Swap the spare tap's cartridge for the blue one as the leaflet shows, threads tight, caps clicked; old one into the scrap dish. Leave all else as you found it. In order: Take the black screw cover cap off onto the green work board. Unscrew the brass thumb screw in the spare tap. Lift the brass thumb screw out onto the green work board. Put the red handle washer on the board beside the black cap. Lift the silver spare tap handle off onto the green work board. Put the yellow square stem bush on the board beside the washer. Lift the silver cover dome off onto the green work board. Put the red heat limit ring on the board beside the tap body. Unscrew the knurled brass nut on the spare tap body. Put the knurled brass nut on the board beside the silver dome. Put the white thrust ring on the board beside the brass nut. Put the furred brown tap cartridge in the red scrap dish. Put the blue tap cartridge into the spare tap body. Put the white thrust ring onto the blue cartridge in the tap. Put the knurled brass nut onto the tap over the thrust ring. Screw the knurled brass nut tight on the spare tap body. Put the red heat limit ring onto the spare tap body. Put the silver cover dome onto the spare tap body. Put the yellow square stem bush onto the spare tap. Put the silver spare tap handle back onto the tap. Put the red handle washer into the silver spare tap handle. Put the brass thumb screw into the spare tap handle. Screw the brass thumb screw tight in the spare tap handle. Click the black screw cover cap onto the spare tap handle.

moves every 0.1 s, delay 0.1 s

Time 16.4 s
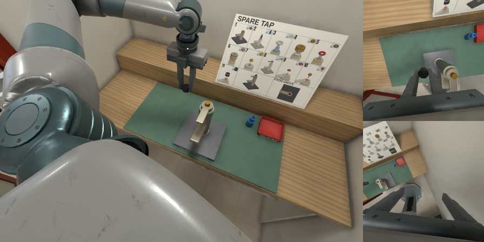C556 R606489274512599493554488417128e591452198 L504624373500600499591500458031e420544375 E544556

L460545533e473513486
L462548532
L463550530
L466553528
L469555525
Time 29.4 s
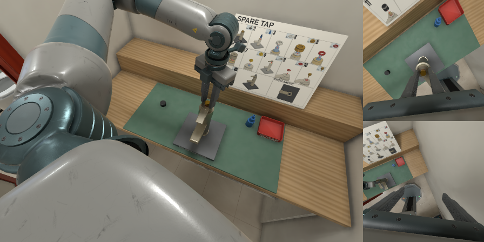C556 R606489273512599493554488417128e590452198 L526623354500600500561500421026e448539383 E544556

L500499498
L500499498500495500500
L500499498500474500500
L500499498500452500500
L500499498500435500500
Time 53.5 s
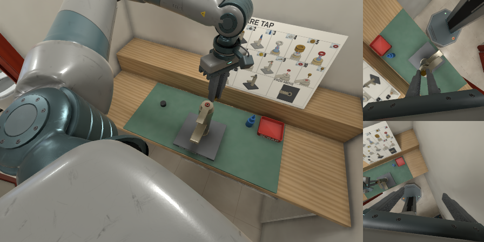C556 R606489273512599493554488417128e591452198 L532612350500600500410500456018e455534383 E544556

L541522467500569499500e557511499
L539526467500569499500e558515496
L537529467500569499500e554518495
L536531469500569499500e555520491
L536533470499570499500e551520490
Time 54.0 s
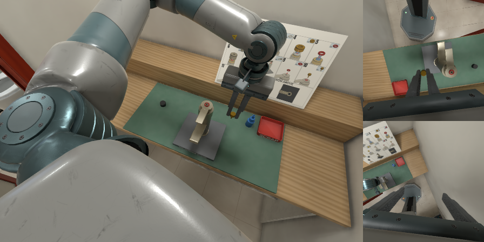C556 R606489273512599493554488417128e590452198 L550623335499600500420499560018e483540381 E544556

L535534471499570499500
L534536472500570499500
L532538473500569499500
L531539474500569499500e543523483
L529541476500569499500e540523482
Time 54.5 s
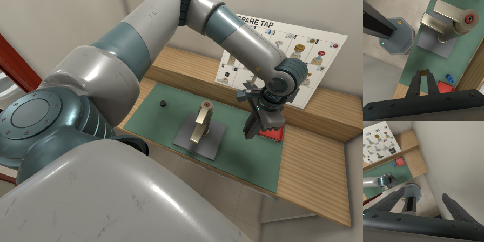C556 R606489273512599493554488417128e590452198 L564638324499600500508500600018e503549375 E544556

L527544477500569499500e538522481
L525546479500569499500
L521547482500570500500
L516546486500570500500
L511543490499570499500
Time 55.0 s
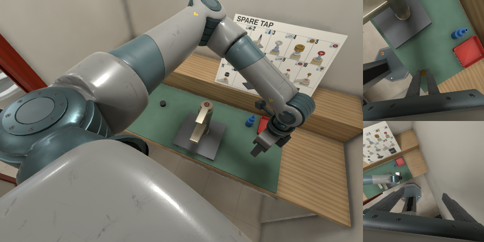C556 R606489273512599493554488417128e590452198 L574655316499600500583500556018e516557369 E544556

L506537493499569499500e514514489
L502530497500566499500
L500521499500547500500
L499514500500526500500
L499507500
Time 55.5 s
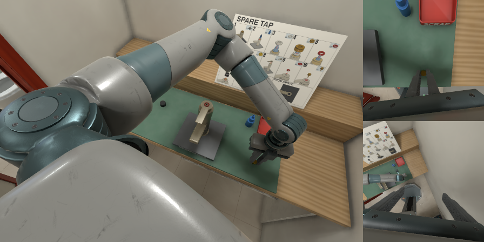C556 R606489273512599493554488417128e590452198 L577671313500600500594500465018e522563364 E544556

L499503499
hold
hold
L499500499500500500517
hold
hold
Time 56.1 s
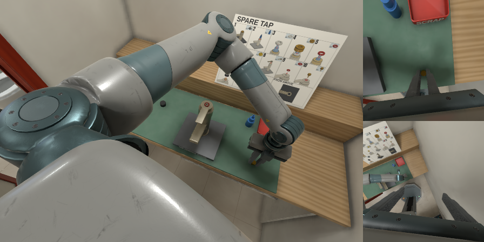C556 R606489273512599493554488417128e590452198 L578673313500600500591500458030e523564364 E544556

hold
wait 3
L499499500
L498499501
hold
hold
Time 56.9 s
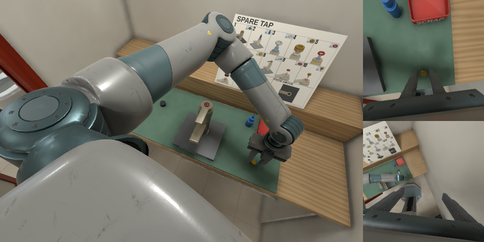C556 R606489273512599493554488417128e590452198 L577673314500600500591500458035e522564364 E544556

hold
hold
L499489499
L498478500
L494461503
L489449507
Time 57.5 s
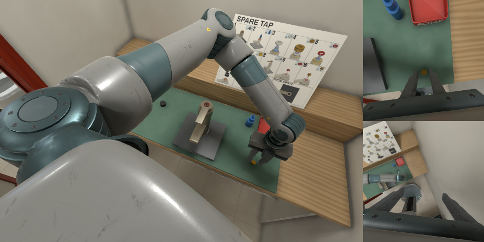C556 R606489273512599493554488417128e590452198 L577669314500600500591500458035e522562364 E544556

L481442513
L474442519e468457520
L467445524e459458522
L463449528e453460522
L460452530e449464520
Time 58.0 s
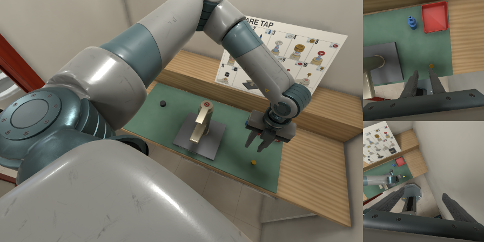C556 R606489273512599494554488417128e590451198 L568646321500600500591500458035e511546372 E544556

L458455531
L456458532
L454461534
L452464535
L451467537e430483509
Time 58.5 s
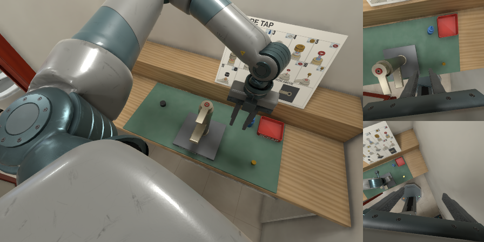C556 R606489273512599493554488417128e590452198 L551628335501600500591499458035e487533379 E544556

L450472537e428487506
L450478537e431492502
L455489533e437501501
L462498528e451506499
L474508519
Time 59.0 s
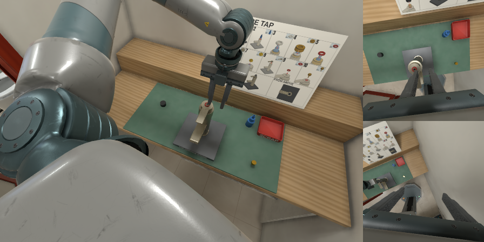C556 R606489273512599493554488417128e591452198 L531619350501600500591499458035e458528382 E544556

L485512510
L494510504
hold
hold
hold
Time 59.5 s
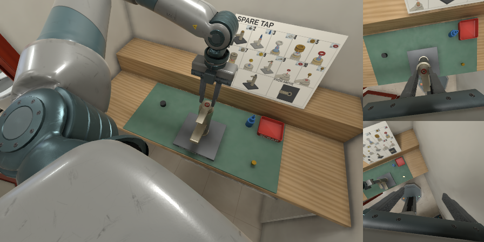C556 R606489274512599493554488417128e590452198 L526622354500600500591500458035e449532382 E544556

hold
hold
hold
L501499498
hold
L501499497
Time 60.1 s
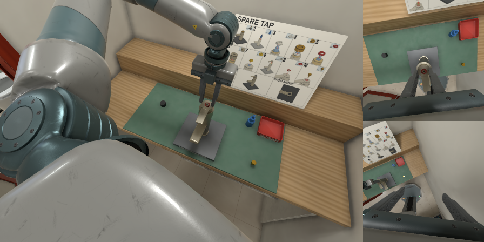C556 R606489273512599493554488417128e590452198 L526622354500600500591500458035e449532382 E544556

hold
L500499498
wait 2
L500502499
L500506499
L500507499
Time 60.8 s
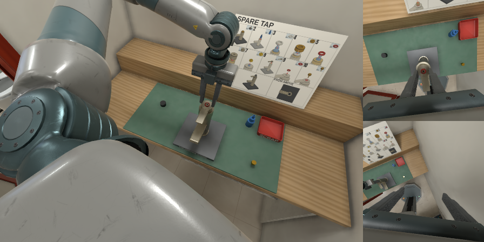C556 R606489273512599493554488417128e590452198 L526623354500600500591500458035e450532382 E544556

L500507499
hold
hold
hold
L500499498500500500478
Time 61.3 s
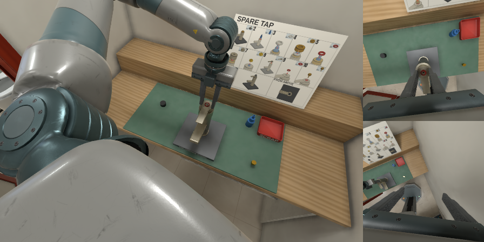C556 R606489273512599493554488417128e590452198 L526625354500600500591500458035e450533382 E544556

hold
hold
hold
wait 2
L500493499500500500490
L499485499
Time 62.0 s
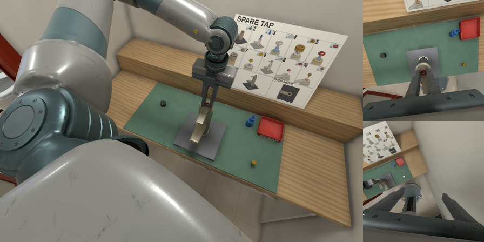C556 R606489273512599493554488417128e590452198 L526625354500600500591500458019e450533382 E544556

L496472500
L490464502e483484495
L475470509e466490493
L459484516e451500490
L448506521500499500500
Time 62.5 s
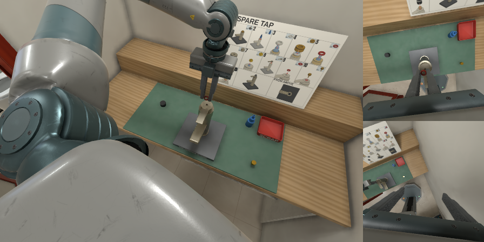C556 R606489273512599493554488417128e590452198 L523615355500600500591500458019e444529381 E544556

L443523523
L444535523
L446542523
L450547521
L452550520
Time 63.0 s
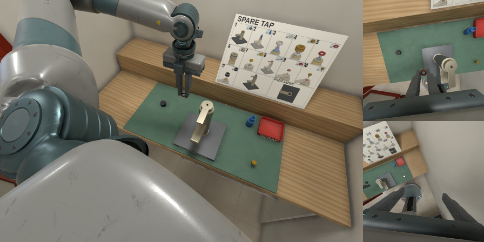C556 R606489274512599493554488417128e591452198 L501624365500600499591499458019e419539374 E544556

L454552518
L456554517
L459557516
L462559515
L467561513
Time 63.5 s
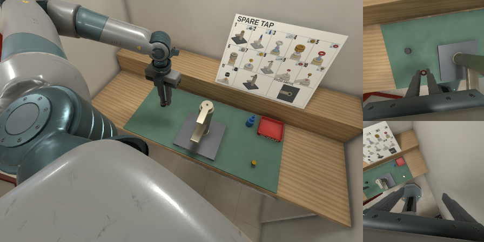C556 R606489274512599493554488417128e591452198 L481649374500600499591500458019e402551366 E544556

L473561511
L481555507e506514503
L489547504e509516505
L495535501
L498523499
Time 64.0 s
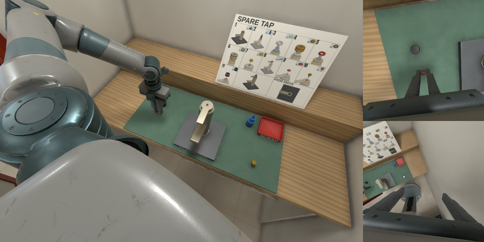C556 R606489274512599493554488417128e591452198 L472671378500600499591500458019e403556366 E544556

L500512499
hold
hold
hold
hold
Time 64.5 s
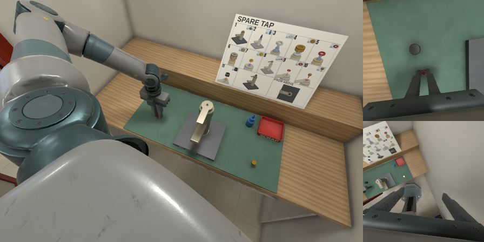C556 R606489274512599493554488417128e591452198 L471678378500600500591500458019e405558367 E544556

hold
hold
L500499499501500500516
hold
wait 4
L500488498
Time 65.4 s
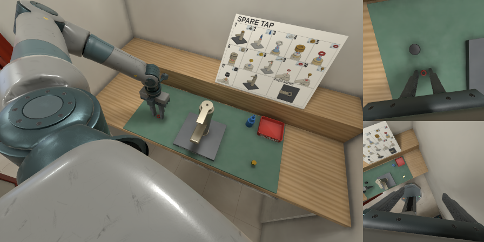C556 R606489274512599493554488417128e591452198 L471678378500600500591500458035e405559367 E544556

L501476498
L506459496
L512446493
L521438489
L527437487499500500526
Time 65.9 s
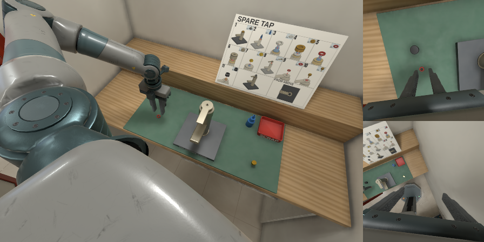C556 R606489273512599493554488417128e591452198 L475661377500600501591500459035e400555364 E544556

L533439484
L537441482
Re500500503 L540443480e528485518
L543445479
L545447478
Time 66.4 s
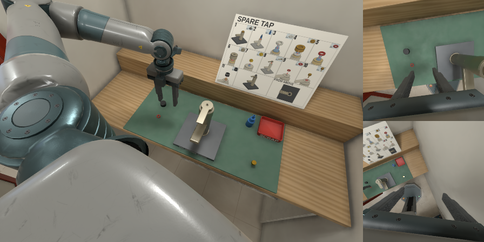C556 R606489274512599493554488417128e591452198 L488640371500600500591500458061e404552367 E544556

L547449478
L550453476
L552457476
L555464474e565476520
L556473474
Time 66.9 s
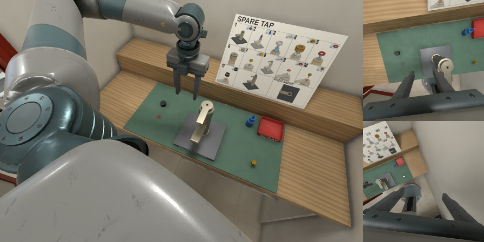C556 R606489274512599493554488417128e591452198 L509620362500600500591500459061e423544377 E544556

L550492476
L539510480
L524520487
L511521493
L503514497
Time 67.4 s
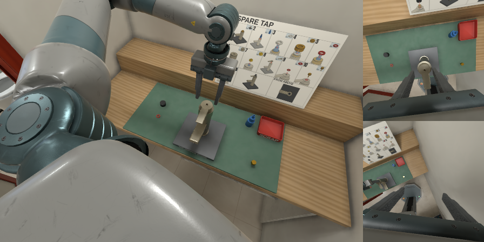C556 R606489273512599493554488417128e590452198 L525619354499600500591500459061e446539382 E544556

hold
hold
hold
hold
hold
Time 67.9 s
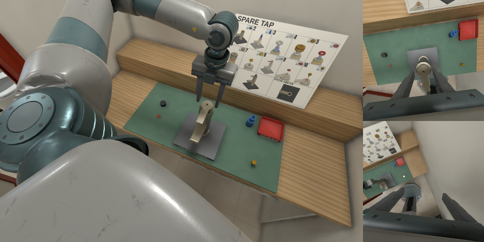C556 R606489273512599493554488417128e590452198 L526622354500600500591500458061e447541383 E544556

L500507499
L500514499501499500500
L500518499
L500515498
L500510498500499500500
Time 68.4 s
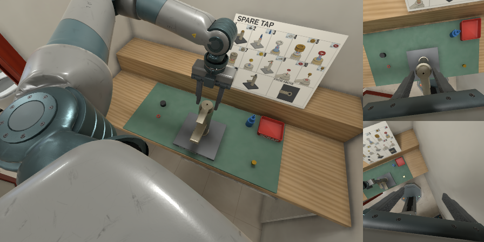C556 R606489273512599493554488417128e590452198 L526627354500600500591500459061e448543383 E544556

hold
hold
L500499499500500500476
hold
hold
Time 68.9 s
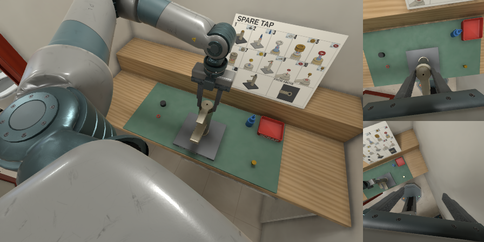C556 R606489273512599493554488417128e590452198 L526629354500600500592500460045e448545383 E544556

hold
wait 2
L499493498e500494500
L499486498e501490499
L500473498
L503464497
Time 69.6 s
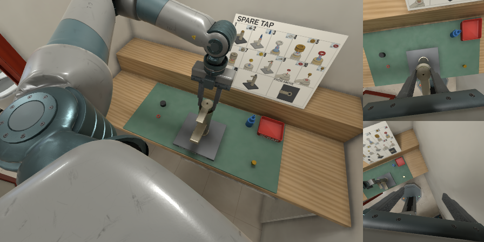C556 R606489273512599493554488417128e590451198 L526626354500600500592500460045e448543383 E544556

L516460493
L529467488
L543487483
L552508481e563498501
L553528480500501500500
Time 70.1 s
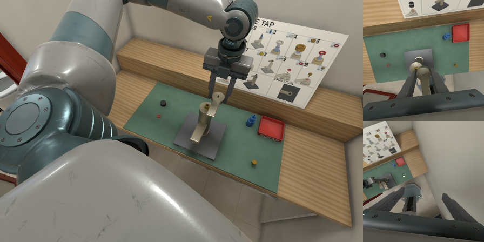C556 R606488274512599493554488417128e591452198 L536615351500600500592500460045e456536383 E544556

L550540480
L544549482
L539554484
L534558486
L530561488
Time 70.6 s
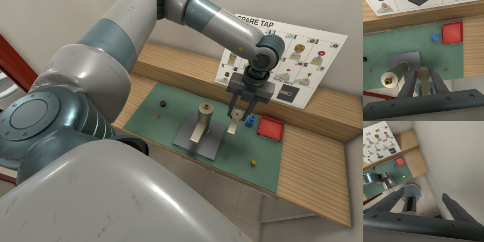C556 R606489273512599493554488417128e590452198 L555634344499600500591501459045e481544382 E544556

L525563490501501499500e534538490
L520565492
L515565493
L510563495
L505555497
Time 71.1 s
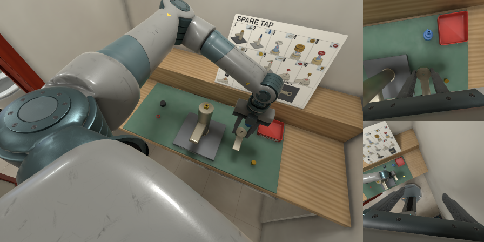C556 R606489273512599493554488417128e590452198 L565660340499600500591501458045e495560378 E544556

L502546498
L499533500
L499522500
L499511499
hold
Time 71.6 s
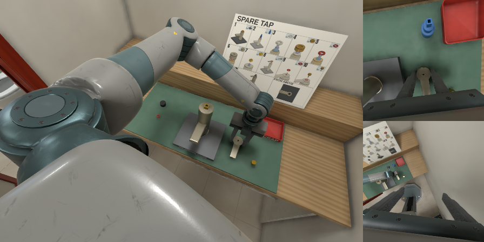C556 R606489273512599493554488417128e590452198 L566676340500600501591501458045e498572375 E544556

hold
hold
hold
L499501499500500500516
hold
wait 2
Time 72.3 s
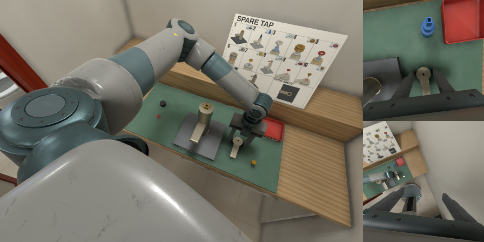C556 R606489273512599493554488417128e590452198 L566677340500600501591500458061e498573375 E544556

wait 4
L499499500
hold
hold
L499488499
L499476499
L498457500e496472507
L496442501
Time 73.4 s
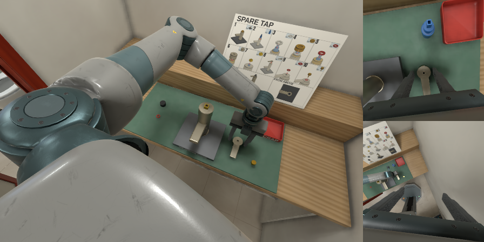C556 R606489273512599493554488417128e590452198 L566673340500600501591500458061e497572375 E544556

L491432502
L486430503
L480431505
L475432508499500500471e469457509
L468435511
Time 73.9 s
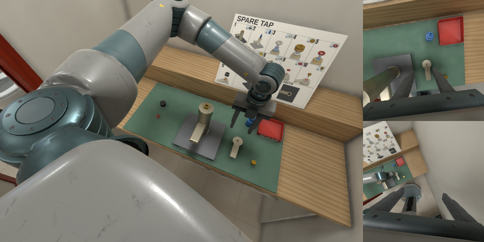C556 R606489273512599493554488417128e590452198 L561646341501600501591500458061e491555380 E544556

L462438512
L456444514
L451449516
L445459518
L441471519
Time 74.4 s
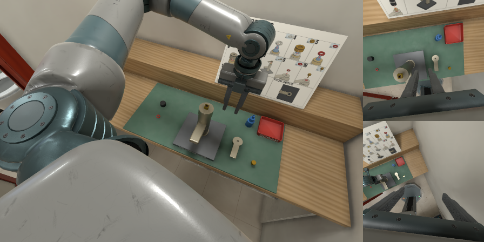C556 R606489273512599493554488417128e590452198 L545622347501600500591499458032e471541383 E544556

L447492517e442498498
L457510514
L473521509
L486522504
L495514501
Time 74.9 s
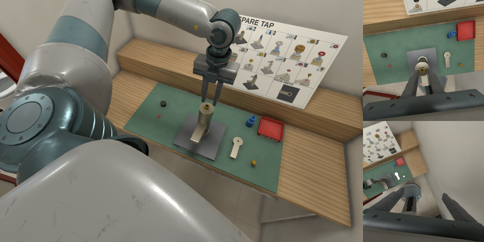C556 R606489274512599493554488417128e591452198 L527622354501600500591499458032e449540383 E544556

L499507499
hold
hold
hold
hold
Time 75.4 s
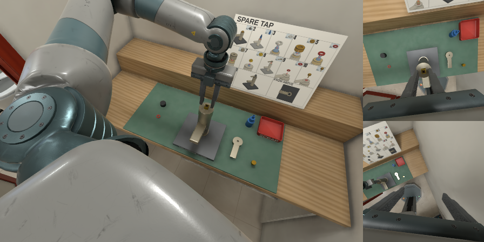C556 R606489273512599493554488417128e590452198 L526625354500600500591500458032e447542383 E544556

hold
hold
L502499498
hold
hold
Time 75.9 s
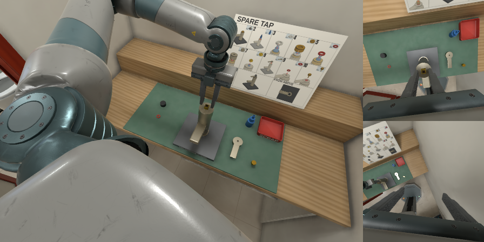C556 R606489273512599493554488417128e590452198 L526625354500600500591500458032e447542383 E544556

hold
hold
L499504498
L499510498
L499513498
L500512499
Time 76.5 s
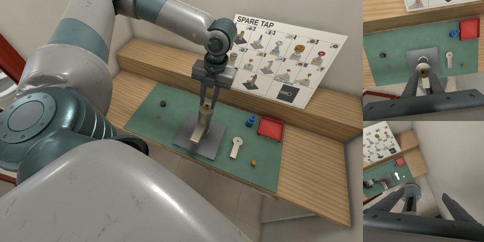C556 R606489273512599493554488417128e590452198 L526627354500600500591500458032e448543383 E544556

L500508499
hold
hold
L500499498501500500480
hold
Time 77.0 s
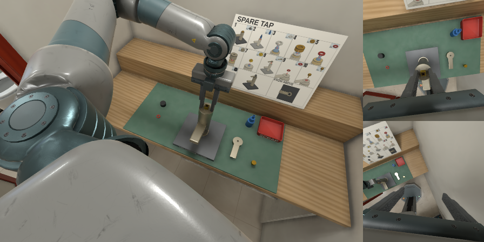C556 R606489273512599493554488417128e590452198 L526630354500600500591500458032e448545383 E544556

hold
hold
hold
L500499499500500500495
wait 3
L500493498
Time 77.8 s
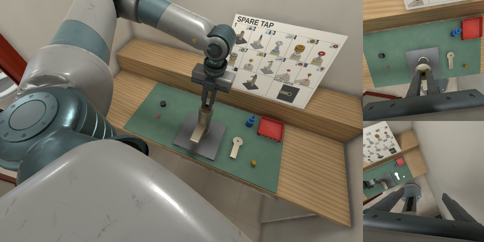C556 R606489273512599493554488417128e590452198 L526630354500600500591500458016e449545383 E544556

L499485498
L498474499
L492467499
L476475502e474488494
L458489504
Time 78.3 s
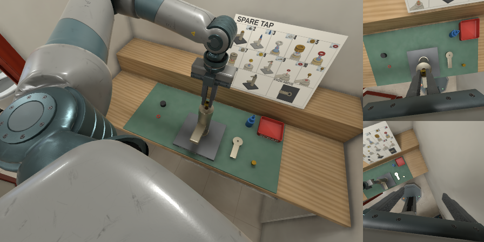C556 R606489273512599493554488417128e590452198 L525623354500600501591500458016e447542383 E544556

L444508507
L439520507
L438530508
L440536507
L443540507
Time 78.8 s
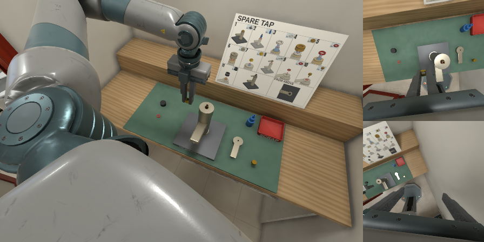C556 R606488273512599493554488417128e591452198 L505625357501600500591500458016e423544377 E544556

L445543506
L447546506
L449548506
L452551506
L456554505
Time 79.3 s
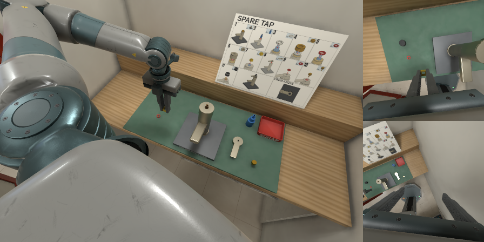C556 R606488274512599493554488417128e591452198 L482644361500600500591500458016e400553365 E544556

L463557504
L470557503e497505498
L480552502
L488544500
L494533499
